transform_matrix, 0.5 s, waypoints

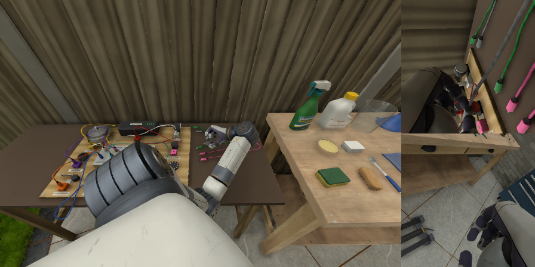R 392 -471 1092, 0 0 -100, 100 0 0, 6, tips 18 32 106, 18 62 108, 7 44 74, -10 40 66, -22 39 59. L 388 492 890, -70 24 -67, -32 -95 0, 2, tips 18 -35 107, 19 -58 108, 7 -45 63, -10 -43 56, -22 -42 50. Base. Head 58 43. Camera 93 70 1447, 38 62 -69, 85 -52 0
right matrix: 0.001 1.000 -0.005 0.392 1.000 -0.001 -0.003 -0.471 -0.003 -0.005 -1.000 1.092; gripper: 0.006; thumb: 0.018 0.032 0.106; index: 0.018 0.062 0.108; middle: 0.007 0.044 0.074; ring: -0.010 0.040 0.066; little: -0.022 0.039 0.059
left matrix: 0.636 -0.319 -0.702 0.388 -0.211 -0.948 0.240 0.492 -0.742 -0.004 -0.671 0.890; gripper: 0.002; thumb: 0.018 -0.035 0.107; index: 0.019 -0.058 0.108; middle: 0.007 -0.045 0.063; ring: -0.010 -0.043 0.056; little: -0.022 -0.042 0.050
base: 0.000 0.000 0.000
head: 1.020 0.759

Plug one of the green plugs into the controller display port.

right matrix: 0.001 1.000 -0.004 0.392 1.000 -0.001 -0.003 -0.471 -0.003 -0.004 -1.000 1.092; gripper: 0.007; thumb: 0.018 0.031 0.106; index: 0.018 0.062 0.107
left matrix: 0.656 -0.242 -0.715 0.376 -0.167 -0.970 0.176 0.419 -0.736 0.004 -0.677 0.850; gripper: 0.000; thumb: 0.020 -0.055 0.093; index: 0.023 -0.037 0.093; middle: 0.007 -0.045 0.061; ring: -0.010 -0.044 0.055; little: -0.022 -0.043 0.049
head: 1.018 0.759
